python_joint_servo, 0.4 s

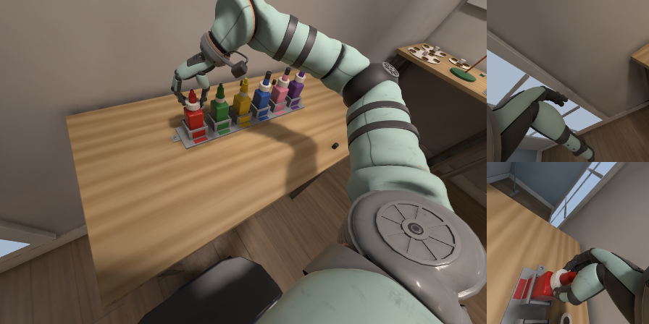R joints 88 74 -54 103 -97 75 144, 564 -175 118, -1 -1 -100, 46 89 -1, 28, tips 13 20 104, 18 61 105, 3 60 105. L joints 117 115 -61 120 131 -112 87, 441 388 285, 0 0 -100, -95 -30 0, 81, tips 13 10 103, 18 -89 104, 3 -90 105. Torso joints 119. Base. Camera 216 -46 406, 38 -41 -83, -53 -83 17
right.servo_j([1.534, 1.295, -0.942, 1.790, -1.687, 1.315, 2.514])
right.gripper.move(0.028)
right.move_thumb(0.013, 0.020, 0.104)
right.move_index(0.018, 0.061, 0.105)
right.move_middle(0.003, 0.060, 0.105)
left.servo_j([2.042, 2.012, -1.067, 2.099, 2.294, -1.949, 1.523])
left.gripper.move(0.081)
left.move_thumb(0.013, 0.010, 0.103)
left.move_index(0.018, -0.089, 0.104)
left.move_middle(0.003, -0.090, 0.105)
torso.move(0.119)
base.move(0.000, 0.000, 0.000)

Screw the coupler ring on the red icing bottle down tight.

right.servo_j([1.326, 1.193, -0.635, 1.950, -2.213, 1.536, 3.018])
right.gripper.move(0.013)
right.move_thumb(0.016, 0.038, 0.099)
right.move_index(0.017, 0.048, 0.102)
right.move_middle(0.004, 0.055, 0.104)
left.servo_j([2.041, 2.010, -1.068, 2.098, 2.292, -1.949, 1.523])
